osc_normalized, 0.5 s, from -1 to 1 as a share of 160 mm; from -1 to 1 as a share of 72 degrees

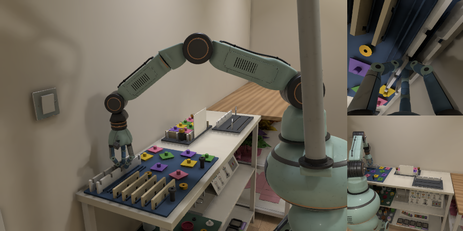R 569 253 52, 0 -1 -100, 100 1 0, 5, tips 0 -14 147, 4 5 146, -9 6 145. Base. Camera -109 1051 537, 47 -84 -28, -88 -48 -4

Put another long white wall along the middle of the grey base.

[0.001, -0.005, 0.125, 0.000, 0.000, 0.000, 0.54, 0.000, 0.084, -0.076, -0.091, -0.056, -0.121, 0.091, -0.055, -0.108, 0.000, 0.000, 0.000]
